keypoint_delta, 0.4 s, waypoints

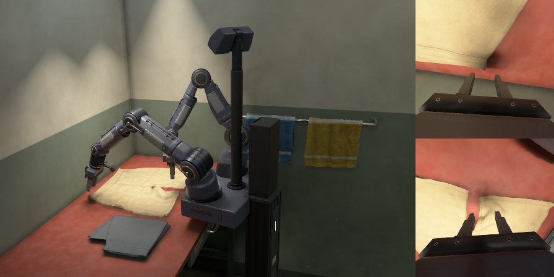R -195 836 1927, 0 100 0, 3 0 -100, 46. L -607 871 1873, -33 94 10, -22 3 -97, 46. Base. Camera 1768, -1 32 95, 100 2 0

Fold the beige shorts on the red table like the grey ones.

R500500501 L496500496503501496496501497 B490529471
